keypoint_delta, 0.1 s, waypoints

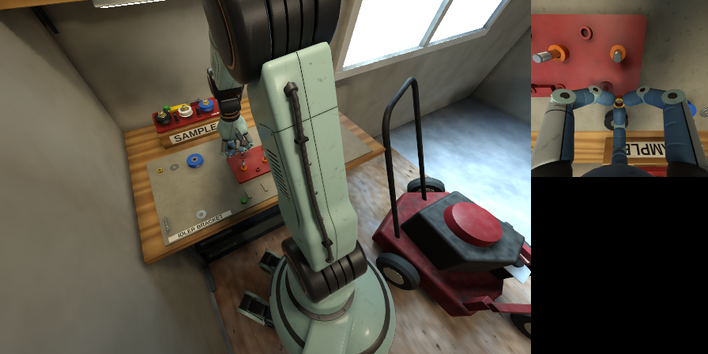R -105 512 496, -1 100 0, -100 -1 3, 12, tips 0 -15 130, 12 7 130, -12 7 130. Base. Camera 574, 0 80 60, 100 0 0

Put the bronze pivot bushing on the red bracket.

R514502513490500500514501499t500503499i495498497m504497498 B500500500
